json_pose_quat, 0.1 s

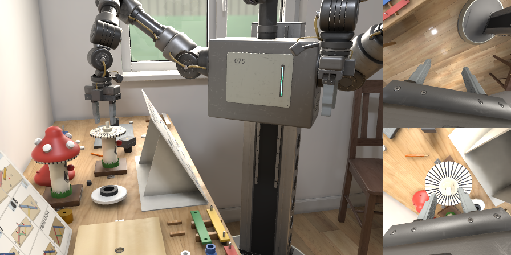R 332 -471 185, 0 0 -100, -17 99 0, 49. L 380 240 314, 0 0 -100, -100 3 0, 72. Camera 1247 305 518, -86 -42 -30, -44 90 -1
{"right": {"position": [0.332, -0.471, 0.185], "rotation": [0.001, -0.086, 0.996, 0.000], "gripper": 0.049}, "left": {"position": [0.380, 0.240, 0.314], "rotation": [0.001, 0.698, -0.716, 0.001], "gripper": 0.072}}

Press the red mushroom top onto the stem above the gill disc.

{"right": {"position": [0.357, -0.487, 0.206], "rotation": [0.001, -0.179, 0.984, -0.001], "gripper": 0.056}}
